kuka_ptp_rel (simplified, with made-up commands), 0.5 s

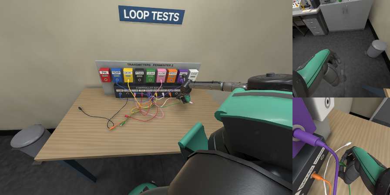R joints 104 95 -128 86 61 -57 145, 366 -672 43, 51 2 -86, -55 -76 -35, 1, tips 15 35 106, 19 56 108, 6 46 62, -10 43 56, -22 42 51. L joints 55 99 -64 129 51 -69 129, 423 416 176, 37 -26 -89, -25 -95 17, 10, tips 18 -29 106, 18 -65 108, 6 -44 74, -10 -41 66, -22 -39 60. Torso joints 293. Base. Head -41 37. Camera 99 -57 558, 56 -52 -64, -65 -76 5

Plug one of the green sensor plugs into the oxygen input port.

R: PTP_REL {A1 -0.50, A2 -1.93, A3 -0.51, A4 -2.11, A5 1.43, A6 0.96, A7 0.04}
R: GRIP(0.4)
R: SET_thumb({thumb_x -1.2, thumb_y 0.7, thumb_z -0.7})
L: PTP_REL {A1 0.00, A2 -0.09, A3 0.01, A4 -0.06, A5 -0.01, A6 -0.05, A7 -0.02}
L: GRIP(10.1)
